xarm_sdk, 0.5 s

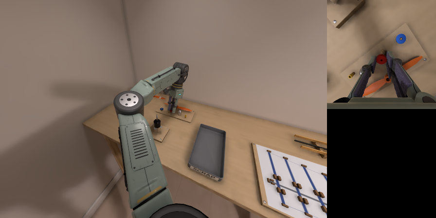R 790 151 33, -17 9 -98, 71 70 -6, 26. Base. Head 18 37. Camera 238 27 462, 75 25 -61, 32 -95 0
arm.set_servo_cartesian([789.8, 151.0, 33.3, -176.6, -10.5, 133.9])
arm.set_gripper_position(185)
base.move(0.0, 0.0, 0.0)
head.move(18.4, 37.3)

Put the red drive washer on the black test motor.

arm.set_servo_cartesian([787.5, 151.3, 52.2, -176.6, -10.5, 133.9])
arm.set_gripper_position(128)
base.move(-0.2, 0.0, 0.0)
